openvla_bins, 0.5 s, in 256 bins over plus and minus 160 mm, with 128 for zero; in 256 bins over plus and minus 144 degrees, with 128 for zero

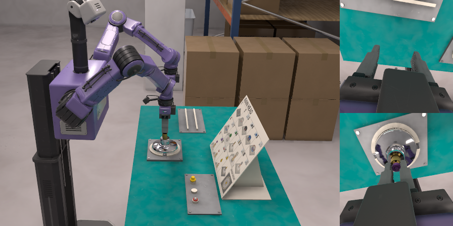R -22 72 1811, -2 91 41, -4 41 -91, 18. L 1 -90 2069, -2 91 42, -4 42 -91, 66. Base. Camera 937, 2 -91 -42

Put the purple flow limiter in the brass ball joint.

128 131 130 128 128 128 33 128 128 128 128 128 128 180 128 128 128
